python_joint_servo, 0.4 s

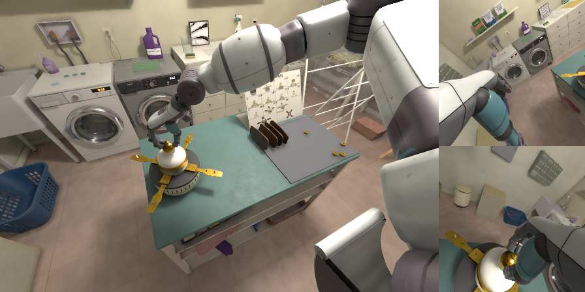R joints 126 42 -124 112 94 -28 4, 641 -44 235, 1 1 -100, 47 88 1, 35, tips 21 30 153, 34 85 155, 9 86 154. L joints 13 84 46 125 90 -98 31, 454 477 558, 0 0 -100, -100 0 0, 119, tips 21 14 152, 30 -130 154, 6 -130 154. Torso joints 529. Base. Head -25 46. Camera 150 -34 685, 63 -29 -72, -42 -91 0
right.servo_j([2.197, 0.728, -2.167, 1.956, 1.648, -0.496, 0.071])
right.gripper.move(0.035)
right.move_thumb(0.021, 0.030, 0.153)
right.move_index(0.034, 0.085, 0.155)
right.move_middle(0.009, 0.086, 0.154)
left.servo_j([0.234, 1.462, 0.798, 2.179, 1.563, -1.709, 0.533])
left.gripper.move(0.119)
left.move_thumb(0.021, 0.014, 0.152)
left.move_index(0.030, -0.130, 0.154)
left.move_middle(0.006, -0.130, 0.154)
torso.move(0.529)
base.move(0.000, 0.000, 0.000)
head.move(-0.437, 0.804)

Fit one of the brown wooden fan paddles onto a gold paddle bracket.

right.servo_j([2.212, 0.749, -2.112, 1.962, 1.689, -0.559, 0.049])
right.gripper.move(0.034)
right.move_middle(0.009, 0.085, 0.154)
left.servo_j([0.234, 1.461, 0.798, 2.179, 1.563, -1.709, 0.532])
head.move(-0.436, 0.804)
